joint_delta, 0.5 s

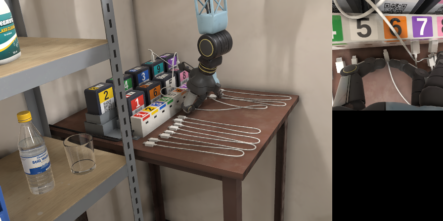R joints 20 76 -3 106 1 -29 82, 647 -270 7, 40 -22 -89, -25 -96 12, 7, tips 0 -17 157, 30 124 157, 0 13 160, -30 125 157. Torso joints 821. Base. Camera 191 822 484, 43 -82 -37, -90 -43 -9

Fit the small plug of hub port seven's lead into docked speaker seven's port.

R498503498498502499499493t500512493i500491507m500478486r500490508 B500500500
